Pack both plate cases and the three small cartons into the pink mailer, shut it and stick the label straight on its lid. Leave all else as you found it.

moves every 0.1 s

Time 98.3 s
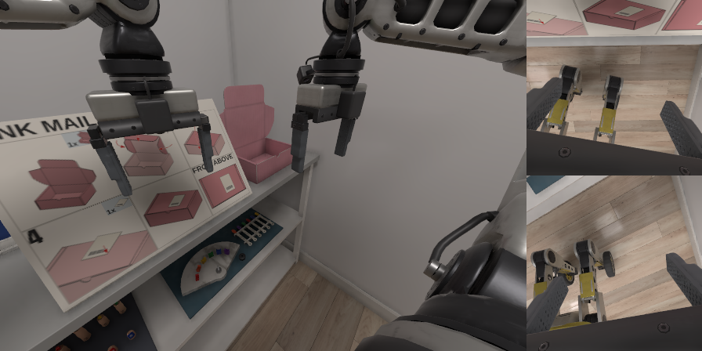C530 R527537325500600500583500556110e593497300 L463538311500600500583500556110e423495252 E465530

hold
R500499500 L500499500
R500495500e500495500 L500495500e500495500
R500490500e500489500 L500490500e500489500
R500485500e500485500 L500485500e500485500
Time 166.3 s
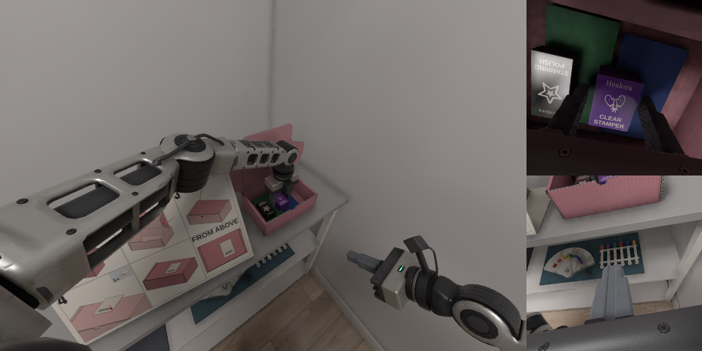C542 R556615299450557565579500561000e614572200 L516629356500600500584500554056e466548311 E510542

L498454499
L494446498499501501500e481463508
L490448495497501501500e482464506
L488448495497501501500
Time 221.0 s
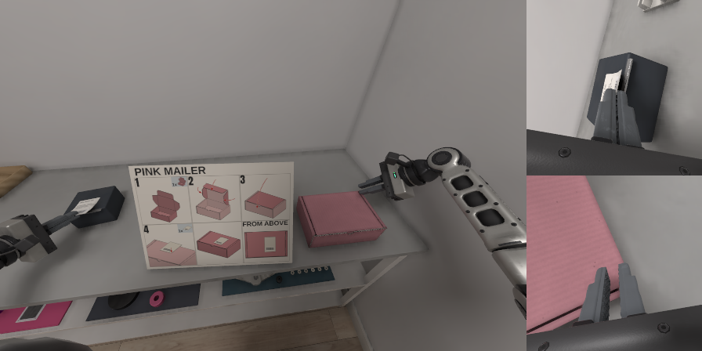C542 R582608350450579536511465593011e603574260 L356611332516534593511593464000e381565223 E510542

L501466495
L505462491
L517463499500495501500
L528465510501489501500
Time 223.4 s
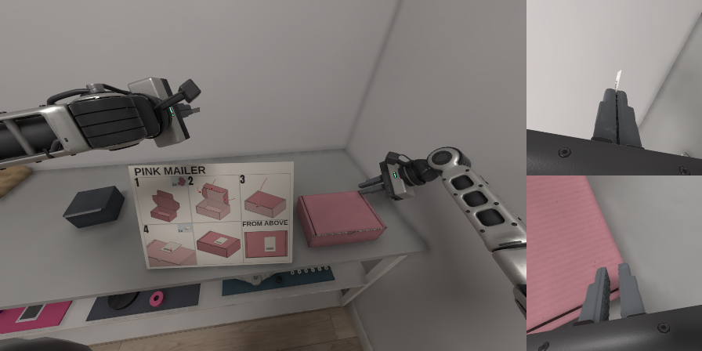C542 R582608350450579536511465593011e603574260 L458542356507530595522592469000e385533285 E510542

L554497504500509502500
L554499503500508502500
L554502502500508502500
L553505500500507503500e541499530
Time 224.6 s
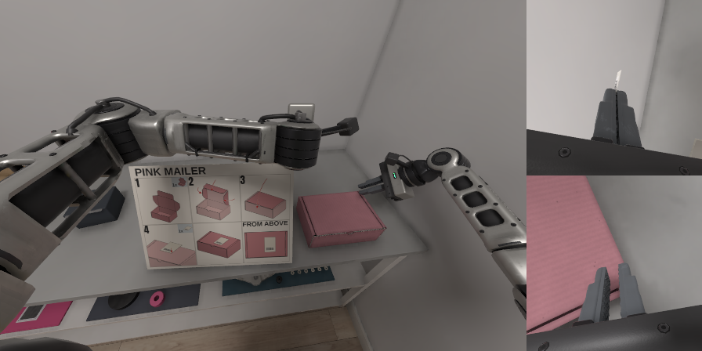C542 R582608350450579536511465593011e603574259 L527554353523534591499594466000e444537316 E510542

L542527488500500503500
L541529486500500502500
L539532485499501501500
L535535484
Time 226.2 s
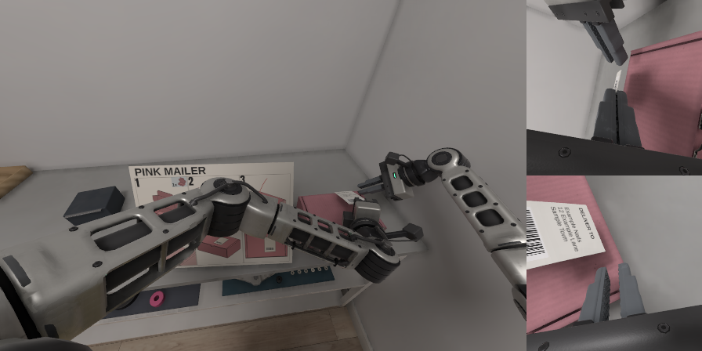C542 R580608350446577535512466593011e602575260 L569602332534534588504593463000e482563298 E510542

R477503497499500510500 L500522499
R478505497 L500514497
R483508498 L500511496
R489511499 L500510496
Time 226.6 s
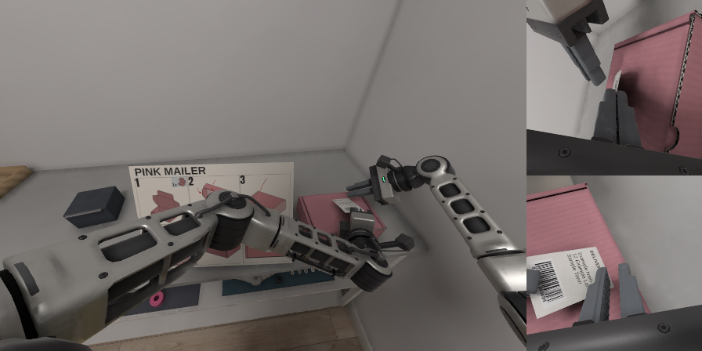C542 R571610349440572535515468593011e600579258 L569610330534534588504593463000e484568295 E510542

R495512500 L500509497
R498511500 L500509497
R500508500 L500506498
R500506500 L500502499500500500514
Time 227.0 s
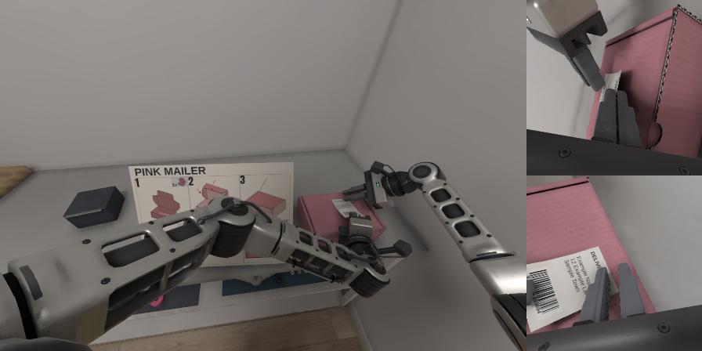C542 R570615349440572535515468593011e598580258 L569613329534534588504593463000e484569293 E510542

R500504500 L500499500
L500497497
L496493488e498496505
L494491480
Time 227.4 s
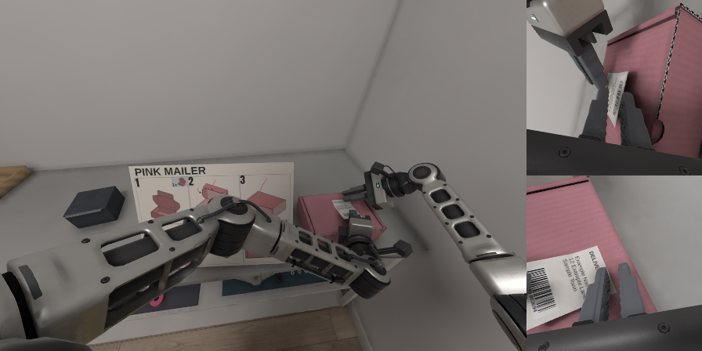C542 R570615349440572535515468593012e598580258 L568612329533534588504593463014e484569294 E510542

L497493481
hold
hold
hold
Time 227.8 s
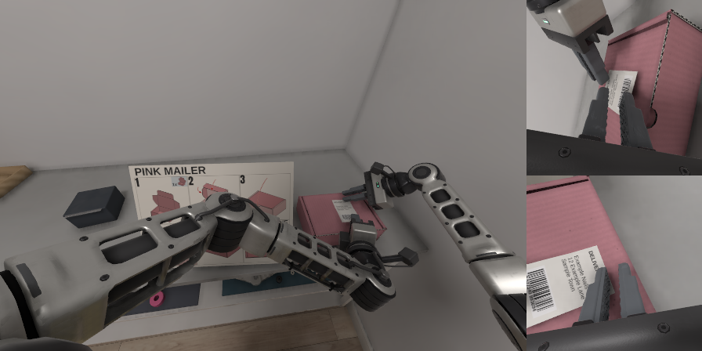C542 R570615349440572535515468593012e598580258 L567610323534534588504593463014e483568295 E510542

L501497506492503507486
L502494512485507514500
L503493513484508515500
L502495512485507513500
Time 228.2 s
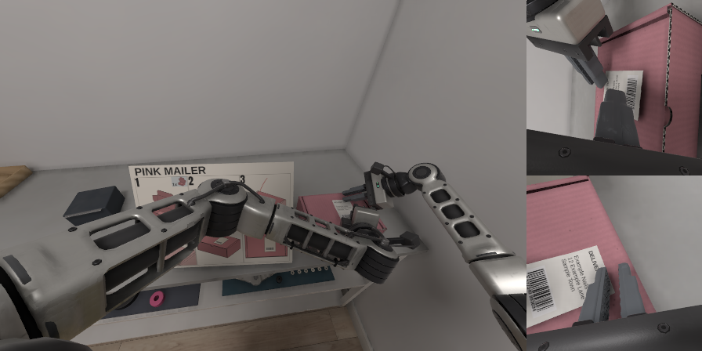C542 R570615349440572535515468593012e598580258 L568608327533553578486584448000e481563300 E510542

L500500518488506510500
L499506525492504507500
L498512527496502504500
L498516525
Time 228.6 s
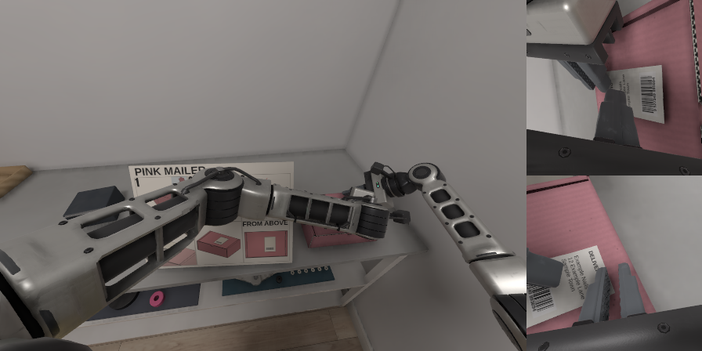C542 R570615349440572535515468593011e598580258 L567610337531567568473574439000e480559302 E510542

L498517517
L499514507500500500500
L501509494
L502504484e502500498
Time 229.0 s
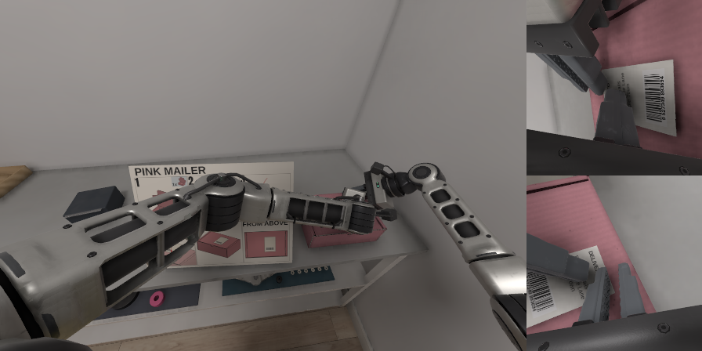C542 R570615349440572535515468593012e598580258 L567616341530567568473574439000e480562300 E510542

L503502478
L503503476
L503503477
L503502479
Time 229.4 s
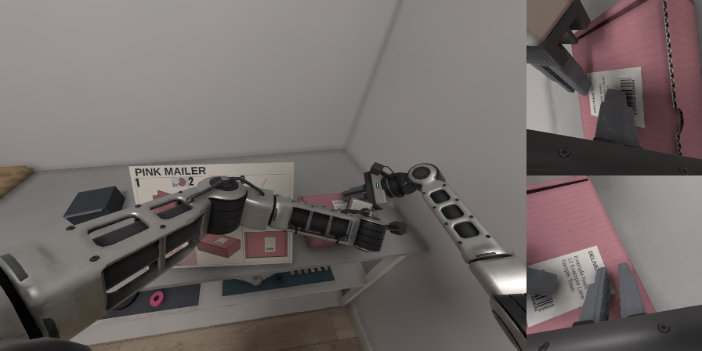C542 R570615349440572535515468593012e598580258 L568616332531567568473575439000e481563299 E510542

L502502487
L500501496
hold
hold
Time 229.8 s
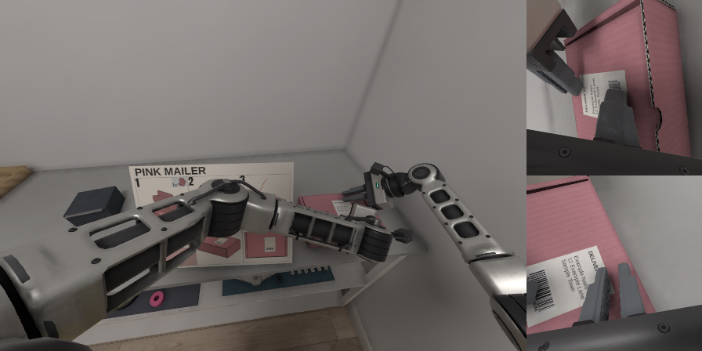C542 R570615349440572535515468593012e598580258 L568617328531567568473575439000e482563299 E510542

R501487496 L499489498
R502473489 L496478495
R505467476 L488475486
R506468463500500500528 L480479476500500500540
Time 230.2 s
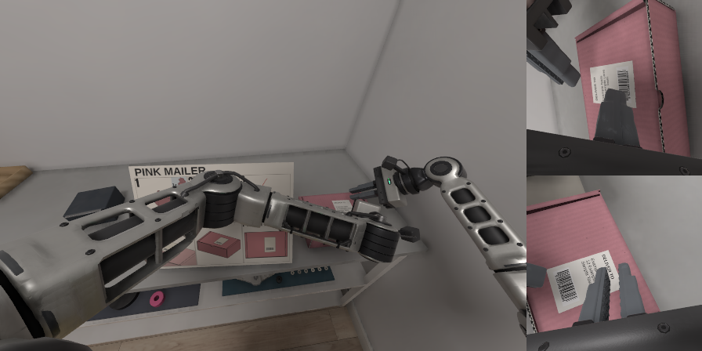C542 R571604341440572535515467593011e603579253 L564608323531567568473574439000e479561301 E510542

R507469458 L477481471e485495510
R506471461 L476481471e488494509
R504482476 L476482471e490495507
L478483473
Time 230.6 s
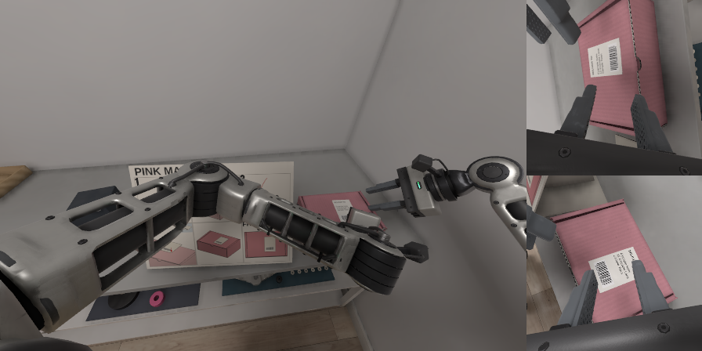C542 R573594328441572535516467593039e611577241 L555600312531567567472574439040e473558306 E510542

L486489484
hold
R500500500
hold
